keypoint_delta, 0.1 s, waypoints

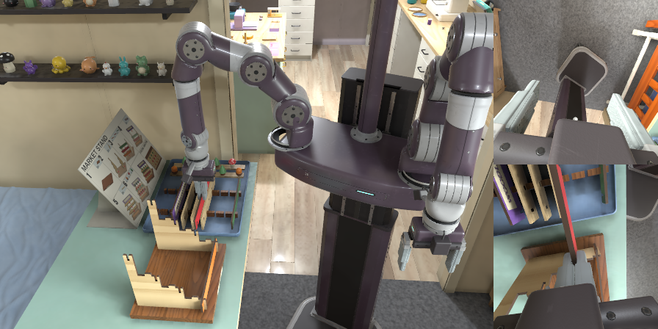R -173 853 1023, 0 100 1, 100 0 -10, 5. L 377 741 626, 1 100 0, -100 1 9, 94. Base. Camera 1054, -2 59 81, 100 4 0

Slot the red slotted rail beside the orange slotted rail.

R487503449506500495496500496 L501500500499499501499500500
